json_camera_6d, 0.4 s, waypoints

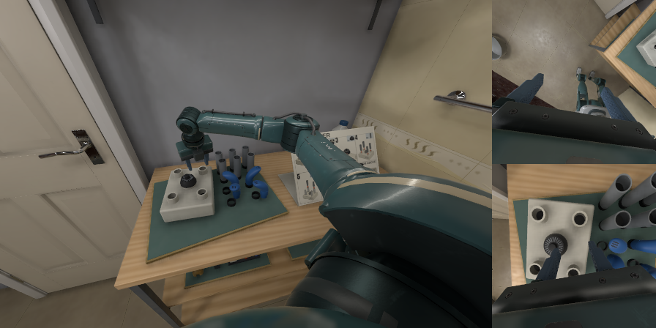R -184 1 631, -13 59 80, 87 -33 38, 53. L -510 39 36, 0 81 58, 75 -38 53, 110. Base. Head -41 36. Camera 549, 0 -81 -58
{"right": {"position": [-0.184, 0.001, 0.631], "rotation": [-0.484, -0.737, 0.472, 0.866, -0.326, 0.380], "gripper": 0.053}, "left": {"position": [-0.510, 0.039, 0.036], "rotation": [-0.656, -0.440, 0.613, 0.754, -0.383, 0.533], "gripper": 0.110}, "base": [0.000, 0.000, 0.000], "head": [-0.716, 0.622]}

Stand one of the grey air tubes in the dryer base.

{"right": {"position": [-0.114, -0.006, 0.663], "rotation": [-0.226, -0.962, 0.156, 0.957, -0.189, 0.222], "gripper": 0.053}, "left": {"position": [-0.510, 0.039, 0.036], "rotation": [-0.656, -0.440, 0.612, 0.754, -0.383, 0.533], "gripper": 0.110}, "base": [0.000, 0.000, 0.000], "head": [-0.715, 0.622]}
